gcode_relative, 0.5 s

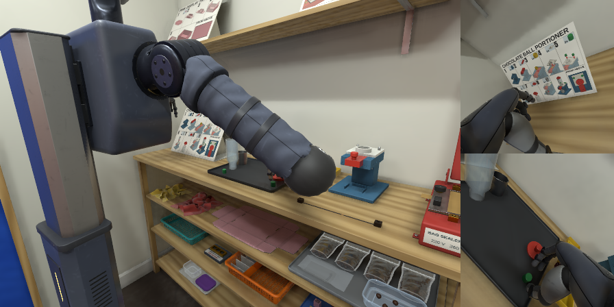R 455 -249 51, 0 0 -100, 100 8 0, 32, tips 15 23 124, 24 71 126, 6 71 125, -10 40 67, -21 39 60. L 470 319 249, 0 0 -100, -95 -31 -1, 72, tips 15 12 123, 15 -105 123, 6 -44 74, -10 -40 66, -21 -39 60. Base. Camera -290 -613 348, 77 58 -25, 59 -81 -4

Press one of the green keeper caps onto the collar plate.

T1 G91 G1 X0.3 Y0.1 Z-27.6 A0.0 B0.0 C0.0 S18.0
T1 M100 (thumb) 0.3 8.7 -0.2
T1 M100 (index) 0.0 -9.9 0.0
T1 M100 (middle) -0.1 -6.5 -0.2
T2 G91 G1 X0.0 Y0.0 Z0.0 A0.0 B0.0 C0.0 S72.3
